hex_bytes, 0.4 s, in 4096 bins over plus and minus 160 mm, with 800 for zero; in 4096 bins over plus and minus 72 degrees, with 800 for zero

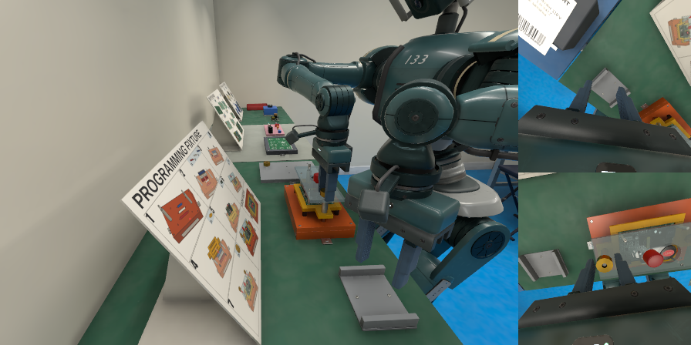R 153 281 515, 0 100 0, -10 0 100, 36. L 162 257 259, 0 100 0, -54 0 84, 45. Base. Camera 400, -1 41 91, 100 2 0

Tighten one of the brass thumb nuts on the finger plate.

7FC7FE7FD8037FDBD7FFF800800800800800800976800800800
